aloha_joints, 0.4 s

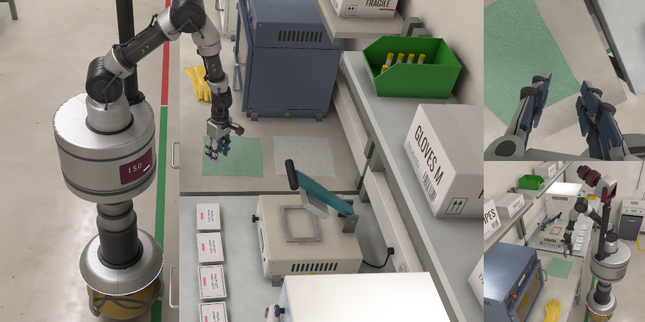R joints -47 42 124 1 14 46, 286 278 980, 0 0 -100, 1 -100 0, 48. Torso joints 222. Camera 1220 -853 2261, -44 60 -67, 76 64 8
[-0.824, 0.730, 2.168, 0.016, 0.243, 0.798, 0.40, 0.222]

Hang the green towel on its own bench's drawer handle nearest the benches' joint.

[-0.835, 0.767, 2.170, 0.011, 0.205, 0.815, 0.40, 0.222]
